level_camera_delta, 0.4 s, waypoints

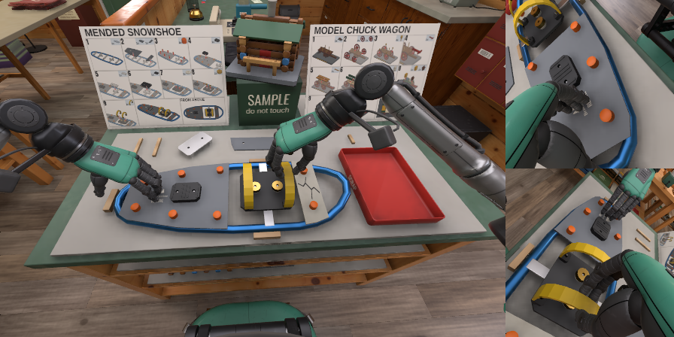R 82 344 275, 0 100 0, -100 0 -6, 17, tips 15 31 124, 23 63 125, 6 63 125, -10 40 65, -21 39 58. L -286 397 243, -21 98 0, -98 -21 -6, 96, tips 15 12 123, 21 -106 124, 5 -102 125, -13 -107 122, -28 -104 102. Base. Head -3 43. Camera 1277, 1 78 63, 100 -1 0

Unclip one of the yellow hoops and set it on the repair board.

R504502503499501500484t501512496i499494498m500494497r500500496l501501496 L497518499497500507500t500500500i500500500m494478497 B500500500
